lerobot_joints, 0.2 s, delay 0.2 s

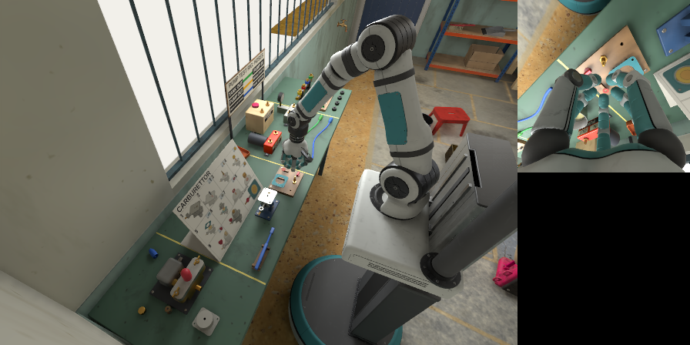R joints 27 25 125 0 30 -24, 434 -192 110, 0 0 -100, 100 -7 0, 24, tips 0 -20 147, 19 -6 147, 12 16 146, -12 16 147, -19 -6 147. Torso joints 774. Base. Camera 236 612 935, 28 -62 -73, -91 -40 -1
{"j1.pos": 27.4, "j2.pos": 25.4, "j3.pos": 124.9, "j4.pos": 0.4, "j5.pos": 29.9, "j6.pos": -23.9, "grip.pos": 15, "thumb_x.pos": 0.0, "thumb_y.pos": -19.9, "thumb_z.pos": 146.6, "index_x.pos": 18.7, "index_y.pos": -6.2, "index_z.pos": 146.7, "middle_x.pos": 12.0, "middle_y.pos": 16.1, "middle_z.pos": 146.4, "ring_x.pos": -11.9, "ring_y.pos": 16.4, "ring_z.pos": 146.9, "little_x.pos": -18.8, "little_y.pos": -6.2, "little_z.pos": 146.6, "t1.pos": 774.2, "forward.pos": 0.0, "left.pos": 0.0, "turn_left.pos": 0.0}

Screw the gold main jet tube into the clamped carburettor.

{"j1.pos": 26.9, "j2.pos": 28.6, "j3.pos": 127.5, "j4.pos": 0.5, "j5.pos": 24.0, "j6.pos": -23.5, "grip.pos": 15, "thumb_x.pos": 0.0, "thumb_y.pos": -20.0, "thumb_z.pos": 146.5, "index_x.pos": 18.2, "index_y.pos": -5.8, "index_z.pos": 146.7, "middle_x.pos": 12.0, "middle_y.pos": 16.3, "middle_z.pos": 146.4, "ring_x.pos": -11.8, "ring_y.pos": 16.6, "ring_z.pos": 146.8, "little_x.pos": -19.0, "little_y.pos": -6.1, "little_z.pos": 146.6, "t1.pos": 774.2, "forward.pos": 0.0, "left.pos": 0.0, "turn_left.pos": 0.0}
